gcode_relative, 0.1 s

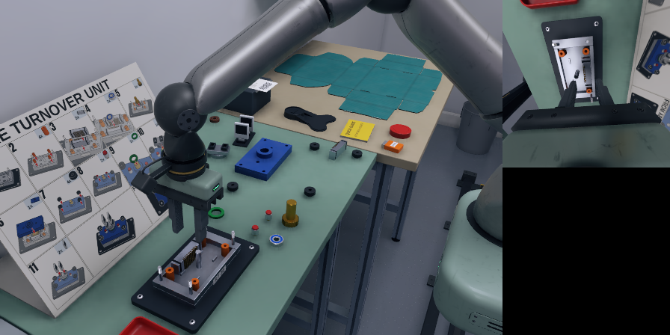R 531 327 951, 1 1 -100, 100 0 1, 36. Base. Camera 157 808 1467, 39 -74 -54, -88 -48 1

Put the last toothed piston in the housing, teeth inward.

G91 G1 X-4.5 Y-24.0 Z1.2 A0.1 B-0.1 C-0.6 S36.4
